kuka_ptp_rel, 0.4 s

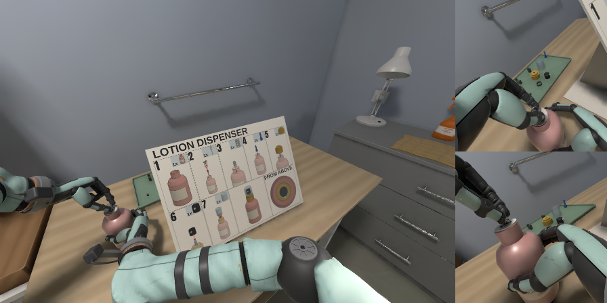R joints 96 -7 -83 75 159 73 -33, 461 347 63, 18 91 -36, 98 -19 1, 60, tips 13 4 104, 18 76 105, 3 76 105. L joints 109 123 -95 131 103 -46 68, 464 350 144, 9 -42 -90, -98 -21 0, 1, tips 13 -29 105, 14 -47 106, 6 -38 54. Torso joints 135. Base. Camera 235 15 462, 83 12 -54, 13 -99 -3

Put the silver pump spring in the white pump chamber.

R: GRIP(44.8)
L: PTP_REL {A1 -0.39, A2 -0.14, A3 -0.39, A4 0.10, A5 -0.90, A6 0.77, A7 0.14}
L: GRIP(0.0)
L: SET_thumb({thumb_x 1.0, thumb_y 0.4, thumb_z 0.1})
L: SET_index({index_x -0.2, index_y -1.0, index_z 0.4})
